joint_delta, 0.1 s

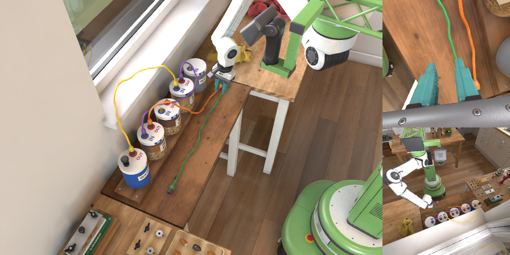R joints 31 115 -145 112 -79 25 -29, 720 31 917, 7 10 -99, 100 1 7, 28. Torso joints 488. Base. Camera 136 978 2041, 39 -48 -78, -81 -59 -5

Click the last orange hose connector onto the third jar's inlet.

R477474520450409644579500 B500500500
